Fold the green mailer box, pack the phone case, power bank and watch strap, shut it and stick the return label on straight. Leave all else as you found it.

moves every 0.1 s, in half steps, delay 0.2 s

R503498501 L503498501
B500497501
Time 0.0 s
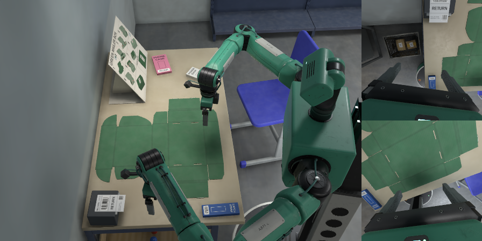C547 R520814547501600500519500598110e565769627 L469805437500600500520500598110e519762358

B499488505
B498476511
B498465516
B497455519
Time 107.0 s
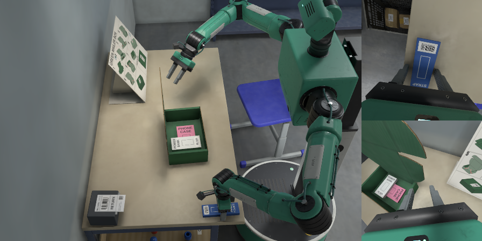C547 R479812601446570453434500575042e566776700 L532860455500600500493500600069e590761396

L501498502498500501496
L501498502
L503498501500500500496
hold
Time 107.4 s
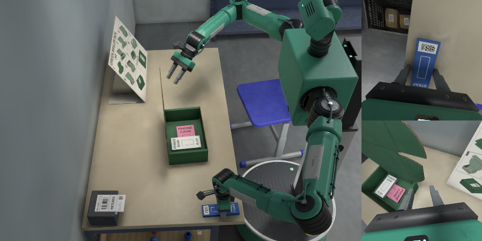C547 R479812601446570453434500575042e566776700 L532860455500600500493500600061e590761396

hold
L501498502500500500496
hold
L502498499500500500496
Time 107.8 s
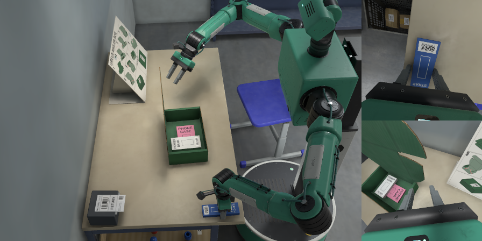C547 R479812601446570453434500575042e566776700 L532860455500600500493500600053e590761396

L502498499
L503498501500500500496
hold
L501492502
L501460502
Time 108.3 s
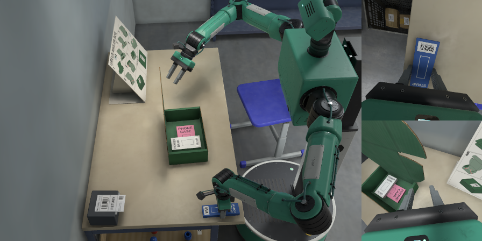C547 R479812601446570453434500575042e566776700 L532860455500600500493500600049e590761396

L503432501
L503448501
L503480501
hold
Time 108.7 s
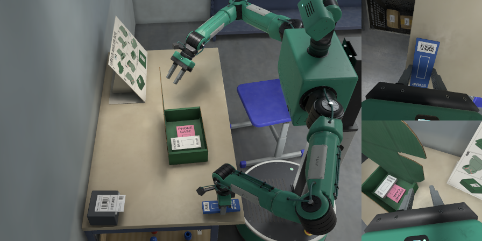C547 R479812601446570453434500575042e566776700 L532851455500600500493500600049e593759395

hold
hold
hold
hold
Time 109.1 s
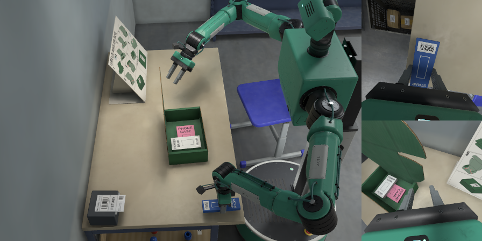C547 R479812601446570453434500575042e566776700 L532850455500600500493500600049e594759395

hold
L501448502
L499400505e520476495
L495400524e497472502
L486426548500498500500e460474514
L472460579
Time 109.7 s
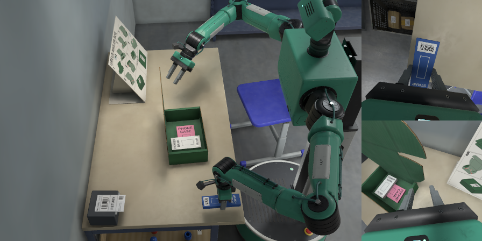C547 R479812601446570453434500575042e566776700 L531839455500600500493500600049e596756394

L463486603
L460498614
L462500617
L462500617501498502500e383488578
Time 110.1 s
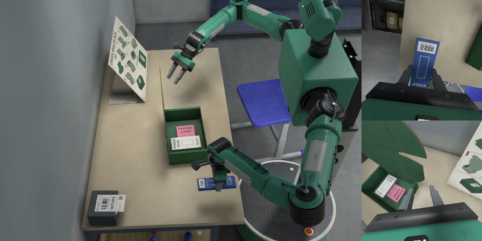C547 R479812601446570454434500575042e566776700 L526830471500600500492500600049e582752400

L461502616e390490585
L459502617e397496593
L459502617e408502593
L460500614e418504597
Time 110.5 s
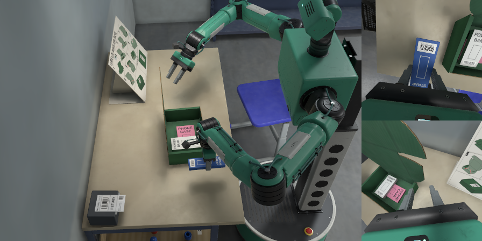C547 R479812601446570454434499575042e566776700 L517830496500600499491501600049e557749416

L460500614501498502500e425506602
L460502614e433508604
L461502616e442510606
L460500614e450510608
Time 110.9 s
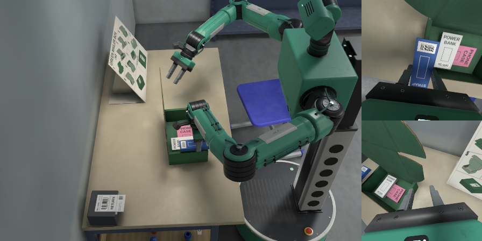C547 R479812601446570454434500575042e567776700 L508831522500600499490501600049e538749437

L462500613e456516611
L460500614501498502500e464516614
L462502606e473516608
L476500563
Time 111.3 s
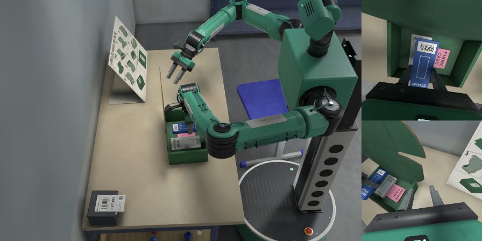C547 R479812602446570453434500575042e567776700 L500832547500600500490500600049e527751461

L492496518
hold
hold
hold
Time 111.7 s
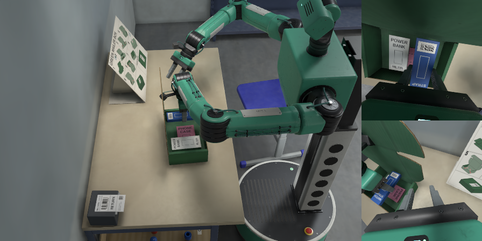C547 R479812602446570453434500575042e566776700 L494832562500600500489500599049e524753476

hold
L502536496
L501570495
L501582495
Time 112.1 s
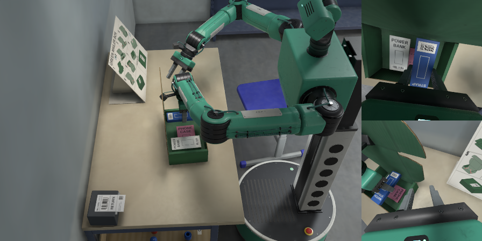C547 R479812602446570453434500575042e567776700 L494832562500600500489500599049e524753476

L501576497e499544514
L503564498e498536517
L503550498500500500512e499530514
L501526497
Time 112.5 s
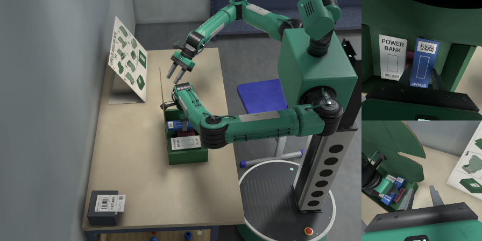C547 R479812601446570453434500575042e567776700 L494848562500600500489500599049e523763477

L501504497
hold
L503498498
hold
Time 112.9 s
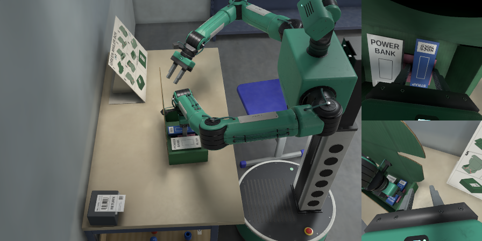C547 R479812602446570453434500575042e566776700 L494855562500600500489500599061e523766479

hold
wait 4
L503444498
L504394495
L506378487502502503500e504428472
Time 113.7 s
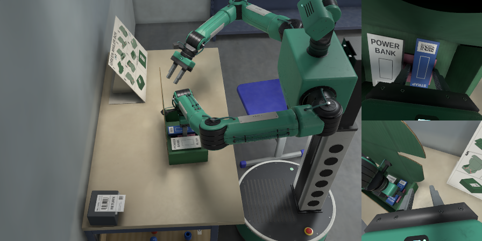C547 R479812602446570453434500575042e566776700 L495855561500600500489500599061e523766479

Re496498498 L512394472500504504495
L515418443499508510500
L517444411500510516492
L519466387500514521500
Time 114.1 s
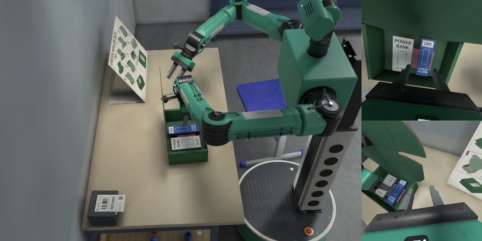C547 R479812602446570453434500575042e566776700 L496830557497600500491500600056e524752472

L520470379500516523495
L520472379500516523500
L517472383500516523497e569480385
L506474392502520527500e579484389
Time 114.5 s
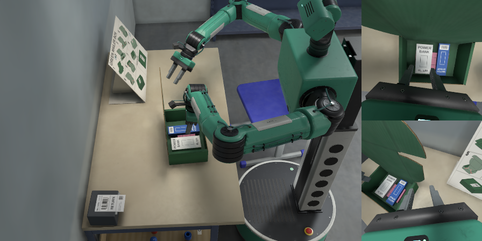C547 R479812601446570453434500575042e566776700 L499823533481598502502499600045e533744449

L493474402506526534500
L480474414510532541500
L466472422511538547500
L462472427512542548500
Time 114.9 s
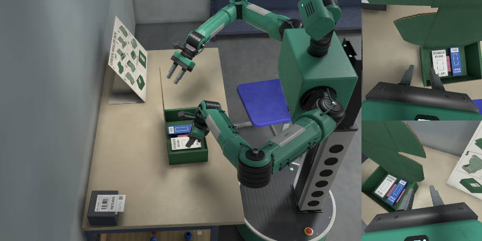C547 R479812601446570453434500575042e567776700 L499817511460591510520497598042e550742424

L465472437512538544500
L481482460507524528500
L495492487
hold
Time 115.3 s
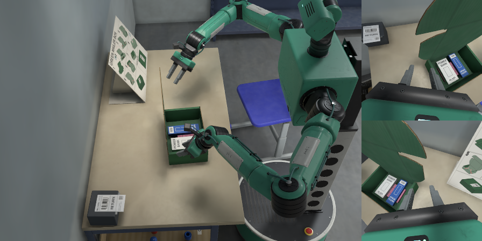C547 R479812601446570453434500575042e566776700 L491812497439572533547500588042e573750404

hold
hold
hold
hold
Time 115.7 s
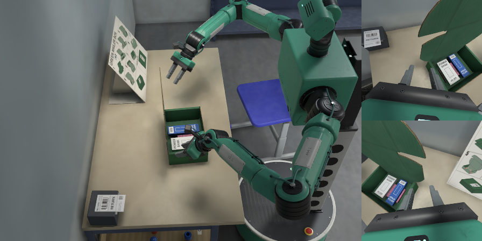C547 R479812601446570453434500575042e566776700 L490812496438571534548501588042e576751402

hold
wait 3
L501500502
hold
L501498502
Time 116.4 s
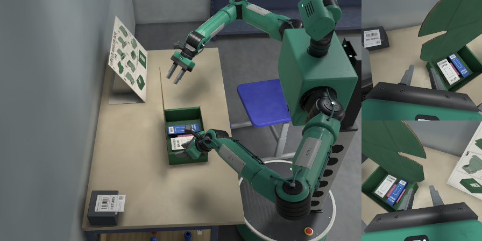C547 R479812601446570453434500575042e566776700 L491811496438571534548500588042e576751402

hold
hold
R484498484 L478500513e473490513
R463498468 L455500526502500499500e450488529
R453500463500502500500 L442502532e442492536
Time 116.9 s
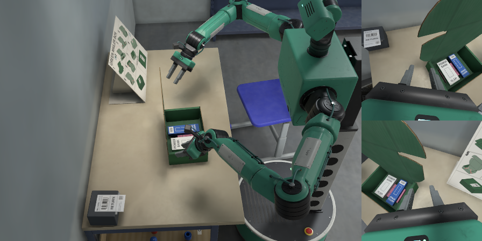C547 R479812601446570453434500575042e566776700 L490812497438571534548500588042e576751402

R458500464500502500488 L448502530500500500488e447496536
R485498470 L478496529e462500527
R514496476501504502488 L508494525501496502488e480500514
R532494484501510502500 L527496522501490502500e485506511
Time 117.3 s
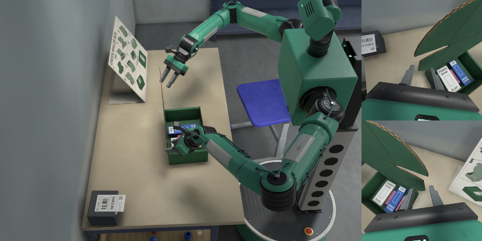C547 R470812594446570454435500576031e557778693 L479812503439571534548500588031e565749409

R542494480498514501490 L534496526500486500490
R541498478499520498495 L533498529500480500495
R535502477500528500500 L529498529500472500493
R529500471500534500500 L525496534500466500497
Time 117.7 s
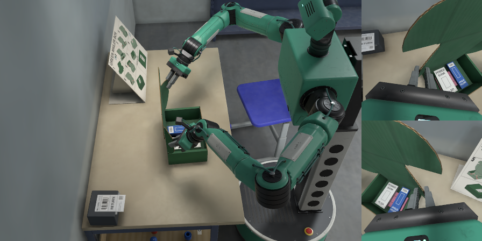C547 R475811590443570458440499580013e556779692 L483812507436571530542500591014e562750411

R526498469500538500492 L518496536501462502496
R520498470500538500500 L512498532501462502500
R513498471500538500492 L508498530500462500487e439498566
R508498474500536500500 L503498526500464500500
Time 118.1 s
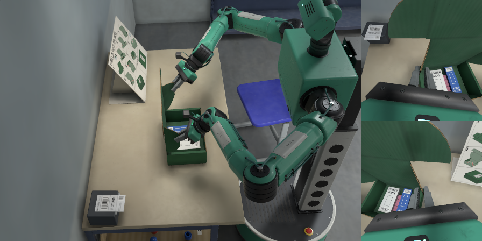C547 R480811585434570473461499592008e551783686 L487812514431571514519499598013e553752419

R505500481500534500500 L501498522500466500500
R505500485500520500500 L502498515500480500500
hold
hold
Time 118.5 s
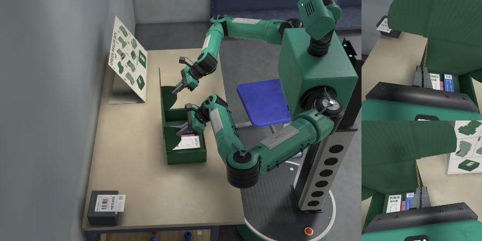C547 R482811580429570491488500599002e542786674 L488812519430571495492500600002e541752432

hold
R536522502 L535520505
R568546504 L566544510e496526505
R577570506 L578568510
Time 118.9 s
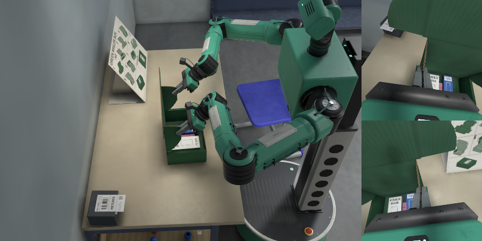C547 R482811579429570494491500600002e540787672 L488812520430571492489500599002e540752434

R568582504 L567578512
R555592503 L556590509e491554517
R541590504 L543590507e492554518
R524560502 L525558504e495534512
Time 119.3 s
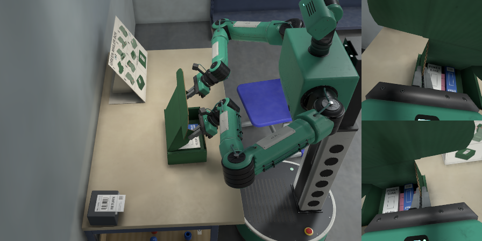C547 R496822581427568494491499600003e546794676 L502822521428569493488498599003e539761435

hold
L504506502
hold
hold
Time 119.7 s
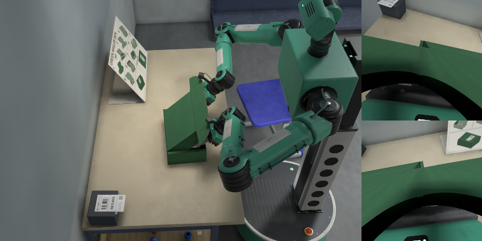C547 R501834581428569493491500600003e550800677 L508834522428569494489498599003e538768437

L498498501498500497510
L496494500498500497522
L494490501
L502490499
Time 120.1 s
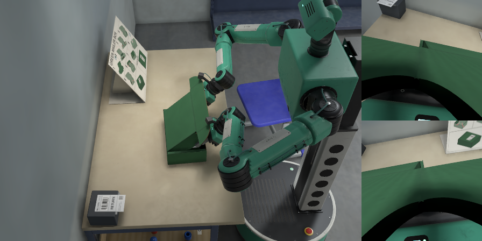C547 R501834581428569494491500600002e550800677 L507834522429570493489498599013e538768437

L535502500499502498500
L565512497499502498503e500516504
L562506468502502496500e523504468
L540492435506504494504e557484420
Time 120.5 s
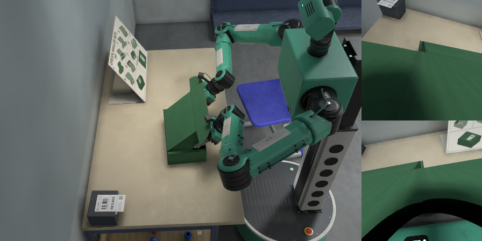C547 R501834581428569493491500600002e550799677 L509833522430571493490499599025e538768437

L525482409508506490500e592464384
L518474399511508487505e621452371
Re501500502 L513464400513508483500e645448376
Re500500500 L507452405517510481508e658450394
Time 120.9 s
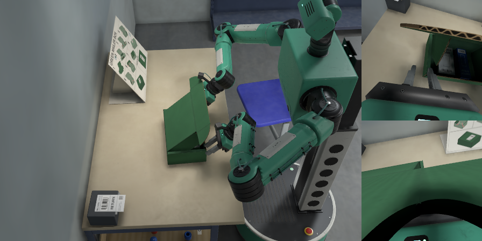C547 R501834581428569493491500600002e550799677 L519832510433574498493496600032e549765423

L495432429520510474500
L484416454525510467510
L475402477528512465500
L474398492530512464513
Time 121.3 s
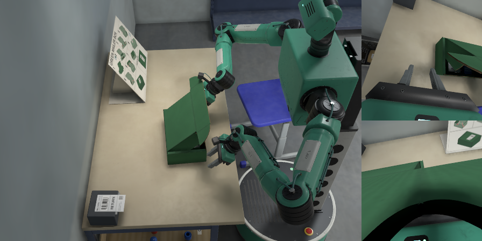C547 R502834581428569494491500600002e550799677 L520822491445583512499485599045e581754400

L476404514529510462500
L477412539529508462516
L480430572525506464500e426464536
L482450601521504469507e410462548
